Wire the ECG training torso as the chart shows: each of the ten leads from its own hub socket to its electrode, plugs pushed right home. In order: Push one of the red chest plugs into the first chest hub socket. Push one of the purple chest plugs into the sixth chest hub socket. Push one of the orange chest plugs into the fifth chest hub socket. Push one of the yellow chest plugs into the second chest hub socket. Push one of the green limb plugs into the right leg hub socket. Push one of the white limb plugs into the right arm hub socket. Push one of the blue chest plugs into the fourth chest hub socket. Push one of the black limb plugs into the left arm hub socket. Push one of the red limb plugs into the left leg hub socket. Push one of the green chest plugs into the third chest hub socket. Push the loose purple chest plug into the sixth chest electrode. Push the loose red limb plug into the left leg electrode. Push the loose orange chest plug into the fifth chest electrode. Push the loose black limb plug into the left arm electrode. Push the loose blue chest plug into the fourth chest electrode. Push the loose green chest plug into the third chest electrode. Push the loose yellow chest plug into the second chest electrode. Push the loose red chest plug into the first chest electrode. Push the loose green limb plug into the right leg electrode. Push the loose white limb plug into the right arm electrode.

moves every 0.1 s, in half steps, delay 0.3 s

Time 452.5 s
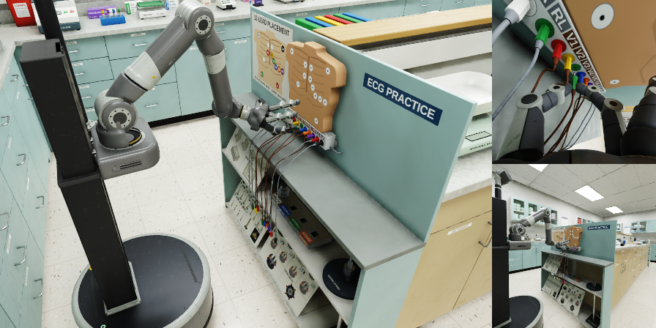C534 R537677584594531488522414455005t500484674i530627655m500512677r470626656e455564559

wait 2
R503498501
R505498502499502498500
R508500503
R509500504
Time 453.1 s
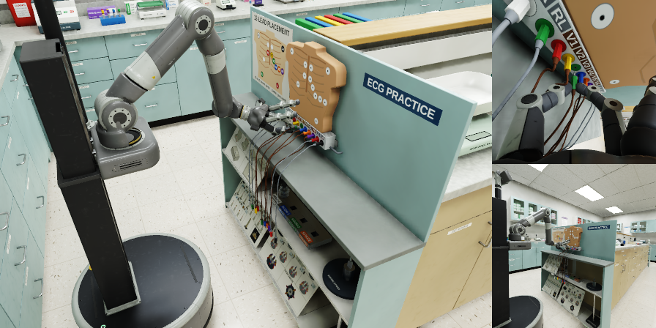C534 R537677584594531488522414455005t500484674i530627655m500512677r470626656e455564559

R509498504500502500500
R509498504
R510500506494500497500
R511502508482500491500
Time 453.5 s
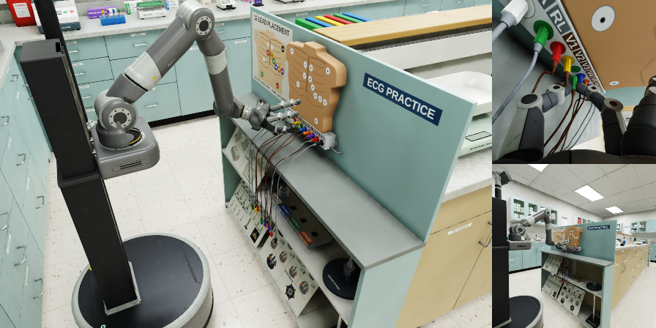C534 R539677584595530487521413455005t500484674i530627655m500512677r470626656e455565560

R508502507482500491500
hold
R504498503
hold
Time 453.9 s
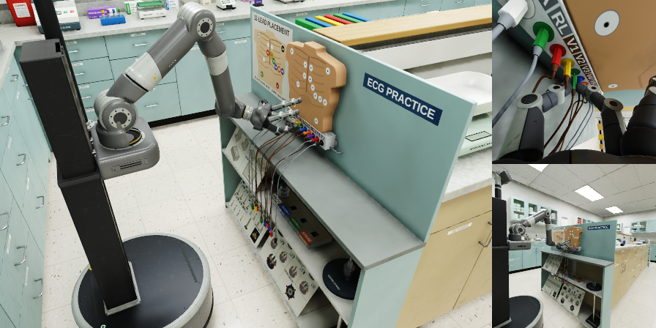C534 R540677585595525484518409463005t500484674i530627655m500512677r470626655e456569563

hold
hold
hold
hold
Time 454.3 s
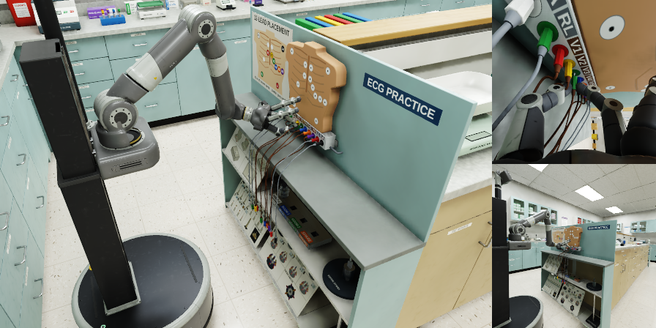C534 R541677585596524484517408464005t500484674i530627655m500512677r470626655e456569564

R506500503496500497500
R510500506487500493500
R513502507477500490500e510532524
R515502510473500487500
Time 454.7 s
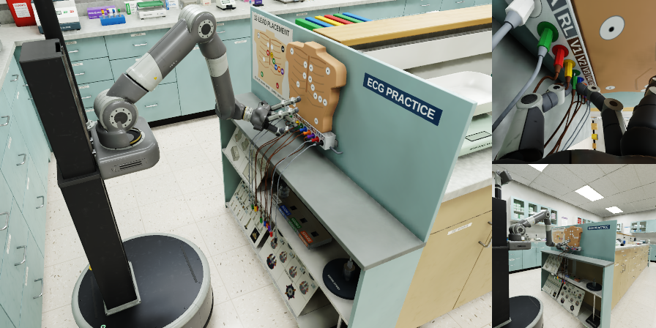C534 R541677585596523484516408465005t500484674i530627655m500512677r470626655e456570564

R515502508476500488500
R518500509485500492500
R521500509495500496500
hold
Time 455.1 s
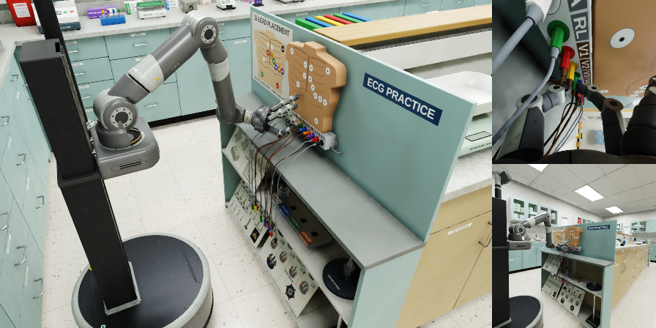C534 R542677586597513480509402483005t500485674i530627655m500513677r470626655e457576570

hold
hold
hold
hold
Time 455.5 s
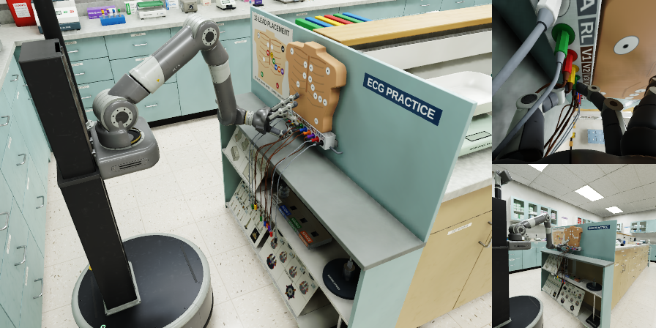C534 R543677586597511480508402485005t500485674i530627655m500513677r470626655e457578571

hold
hold
R509500504t500501500i500498502m500485493r500499501
R508500503t500490502m500511501
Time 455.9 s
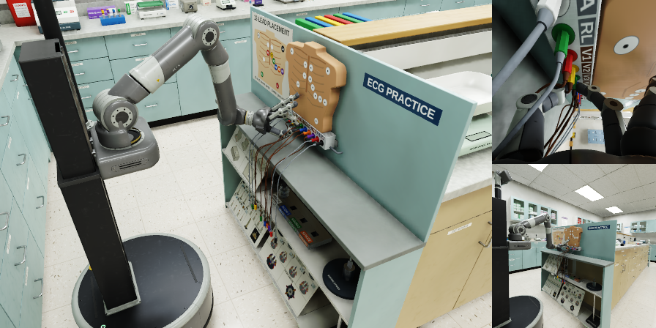C534 R543677586597511480508402485005t500485674i530627655m500513677r470626655e457578571

R505500502t500489503i500498502m500512501
R500500500t500489502m500513501r500499501
R485498497t500491502m500504500
R470496498t500493501m500498500
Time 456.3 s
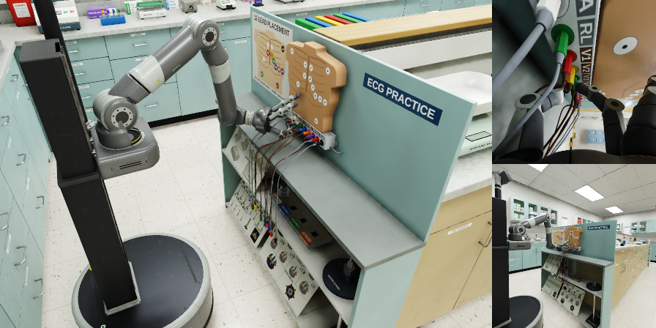C534 R543677587597511480508401485016t500480675i530625656m500519678r470625656e457577571

R452488498
R439480496e476474506
R446478497t500500501
R465482498t500503500
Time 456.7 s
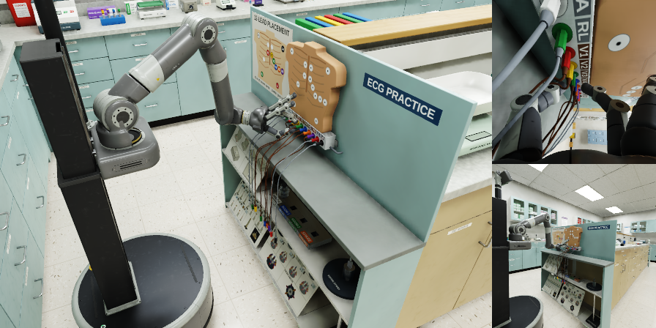C534 R537676586597511480508402485027t500472677i530625657m500522678r470625657e454574572

R482490500t500505499
hold
Rt500503499
hold
